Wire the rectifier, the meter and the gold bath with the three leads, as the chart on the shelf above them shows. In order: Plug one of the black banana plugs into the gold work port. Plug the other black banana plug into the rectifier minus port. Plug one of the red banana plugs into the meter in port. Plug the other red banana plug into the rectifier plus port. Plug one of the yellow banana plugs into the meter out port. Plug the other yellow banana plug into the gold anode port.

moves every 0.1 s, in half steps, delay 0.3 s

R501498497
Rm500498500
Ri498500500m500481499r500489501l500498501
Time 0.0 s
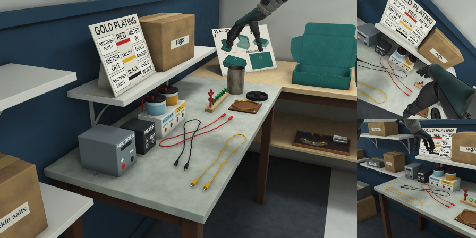C524 R561570558501600500412501547096t515488623i521606624m504606625r487607622l472604602e655485565

R501500496i496500500m500456485r500458494l502476507
Ri495500500m502446462r502437467l506446496
Rm502460457r503451448l507440468
Ri498500500m502484470l505463455
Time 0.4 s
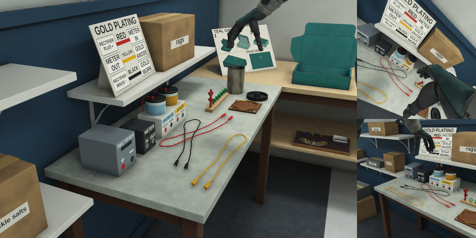C524 R561570558501600500412501547091t515488623i519605624m504582622r487588622l472597606e655485565

Rl501490466
Rm500499494
Ri500499500m500500496r500501495l500501494
Rt500506501i500494501
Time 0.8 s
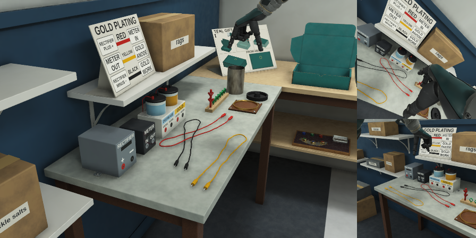C524 R561570558501600500412501547072t515488623i515605624m506544579r490540571l479538566e655485565

Rt500511501i500489501
Rt500512501i500486498r500500499
Rt500511499i500486492
Rt500511493i500487484
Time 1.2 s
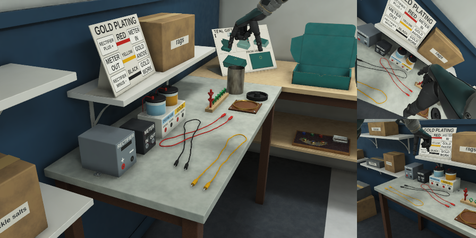C524 R561570558501600500412501547066t515492624i515601625m506544575r490540567l479539560e655485565

Rt500513485i500489486
Rt500510484i501490491
Rt501508489i502490497
Rt501511496i501490500
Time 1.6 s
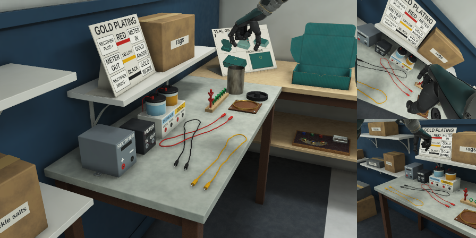C524 R561570558501600500412501547036t516511617i516579610m506544575r490540566l479539560e655485565

Rt501510498i500495500
Rt501510499i500495500
Rt501507500i501496500
hold
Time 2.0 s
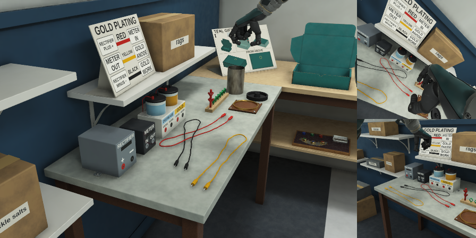C524 R561570558501600500412501547019t517521607i517568608m506544575r490540566l479539560e655485565

Rt500498500i501497499m500500499l500500499
Rt500505497i501490496m500500497r500500497l501501498
Rt500501500i499500500m500499500r499500500l501500500
Rt500504498i500497499m500499500r500500499l501500500
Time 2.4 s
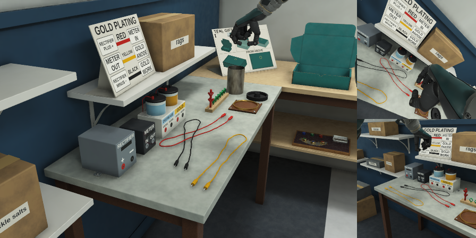C524 R561570558501600500412501547009t518530607i518564608m506544574r490540566l479539560e655485565

Rt500499501i499504502m500500502r500500501l500500501
Rr500500501
hold
hold
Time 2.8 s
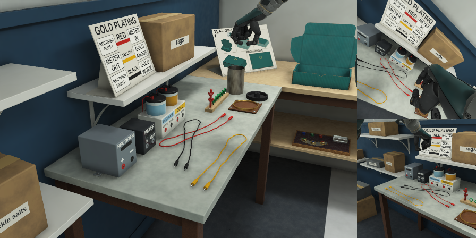C524 R561570558501600500412501547004t517533605i518560606m506543573r490540565l479539559e655485565

Ri500501500
hold
R501498496
R502498493
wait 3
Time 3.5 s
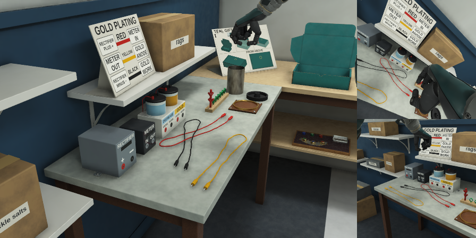C524 R561570558501600500412501547007t517531606i518563608m506543574r490540566l479539559e655485565

B504499504
B514496515
B527492531
B538489544
B544487550
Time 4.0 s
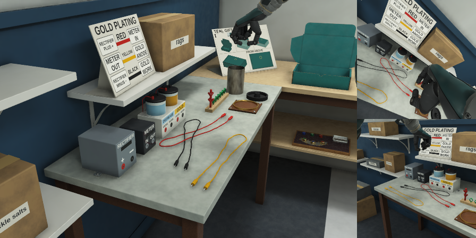C524 R560570557501600500412501547007t517531606i518563608m506543574r490540566l479539559e652485567

B545487550
R501498496 B540488545
B530491534
B517495519
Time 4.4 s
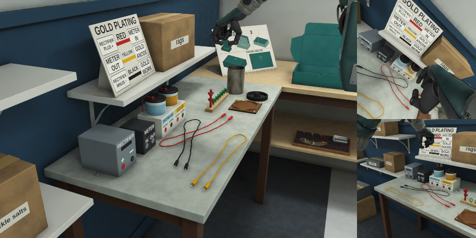C524 R536570558501600500407501536007t517531606i518563608m506543574r490540566l479539559e624485579

hold
hold
hold
hold
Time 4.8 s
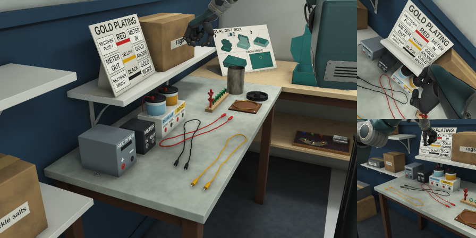C524 R519571557502600500404501527007t517531606i518563608m506543574r490540566l479539559e610485584

hold
hold
hold
hold
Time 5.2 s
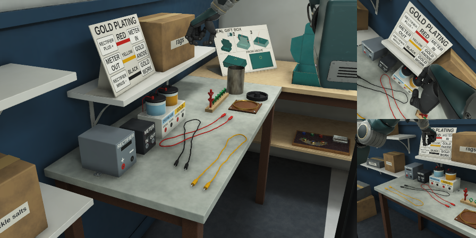C524 R520570556501600500404501528007t517531606i518563608m506543574r490540566l479539559e610485584

R503500497
R501506497e501510502
R501518497e501520502
R501530497e501534502
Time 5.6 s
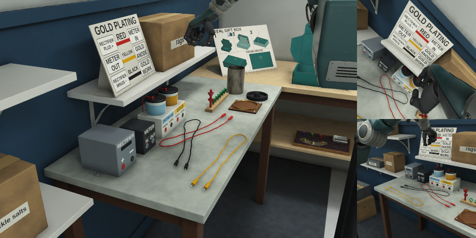C524 R520570557501600500404501528007t517531606i518563608m506543574r490540566l479539559e610485584

R501540497e501544502
R501550497e499550503
R501554497e497550503
R502552495e497550503
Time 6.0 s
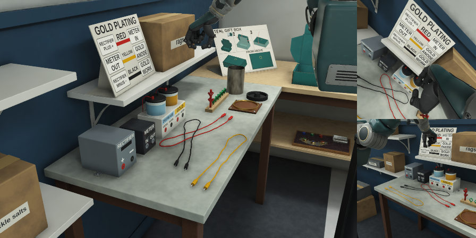C524 R520575557501600500404501528007t517531606i518563608m506543574r490540566l479539559e610491584

R502546495e499548504
R501540497e503546503
R501538497e503544501
R501540497e503544501
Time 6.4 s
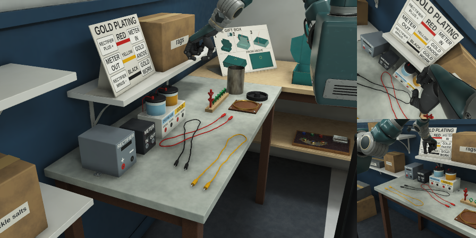C524 R520586557501600500404501528007t517531606i518563608m506543574r490540566l479539559e609501584

R501542497e501546502
R501542497e501546502
R501542497e501546502
R501542497e501546502
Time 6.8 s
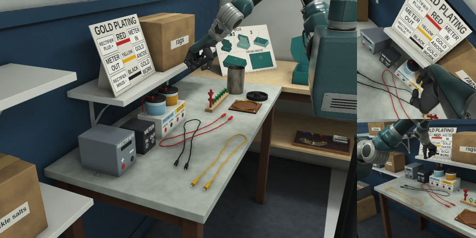C524 R520595557501600500404501528007t517531606i518563608m506543574r490540566l479539559e609510584

R501542497e501546502
R501540497e503546501
R501538497e504546501
R501532497e508544499
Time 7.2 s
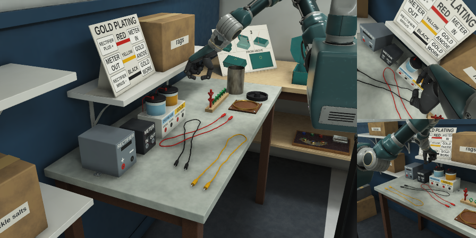C524 R520603557501600500404501528007t517531606i518563608m506543574r490540566l479539559e609516584

R503520497e506532500
hold
R501500496
hold
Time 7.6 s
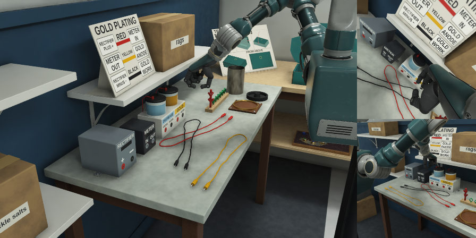C524 R520611557501600500404501528007t517531606i518563608m506543574r490540566l479539559e610527584

hold
hold
hold
R502498499
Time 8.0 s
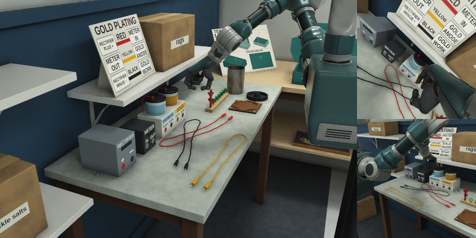C524 R520612556501600500404501528007t517531606i518563608m506543574r490540566l479539559e610527584

R501498504503496503500
R499494509504494505500
R496492512507490508500
R493490517510486511500e518508508
R495490521513484512500e524510508
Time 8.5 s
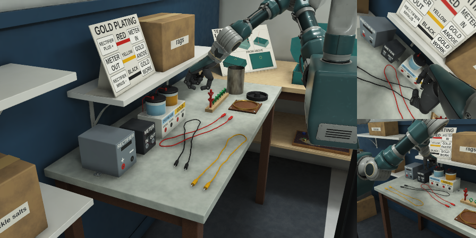C524 R520611557500600501403500526007t517531606i518563608m506543574r490540566l479539559e611527584

R496486525514480514500e530516513
R495484527517478517500e533520516
R496482529522474520500e536522517
R495484527526470520500e538528518
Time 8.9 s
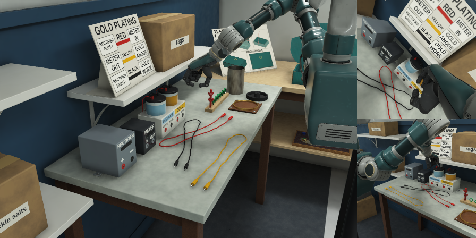C524 R518609563490599509402489514007t517531606i518563608m506543574r490540566l479539559e616529586

R497484527529468521500e541534519
R498484524531464521500e544538520
R500486519533462522500e544542520
R501488515537460525500e544546520
